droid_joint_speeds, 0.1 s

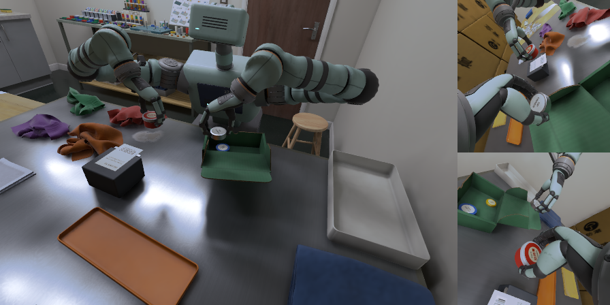R joints 105 69 -47 109 135 -90 26, 511 -96 198, 0 0 -100, 34 94 0, 41, tips 12 12 104, 18 65 105, 4 65 105. L joints 123 76 -73 109 140 -73 14, 511 95 198, 0 0 -100, -34 94 0, 37, tips 13 -13 105, 18 -63 105, 4 -62 105. Torso joints 95. Base. Camera 1002 234 509, -79 -17 -59, -26 96 7

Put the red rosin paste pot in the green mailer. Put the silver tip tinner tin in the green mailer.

[-0.03, -0.02, 0.00, -0.06, 0.00, 0.00, -0.05, 0.68, 0.000, 0.000, 0.000, 0.000, 0.000, 0.000, 0.000, 0.000, 0.000, -0.02, -0.05, -0.01, -0.07, 0.00, -0.01, -0.03, 0.72, 0.000, 0.000, 0.000, 0.000, 0.000, 0.000, 0.000, 0.000, 0.000, -0.001, -0.257, 0.034, 0.48]
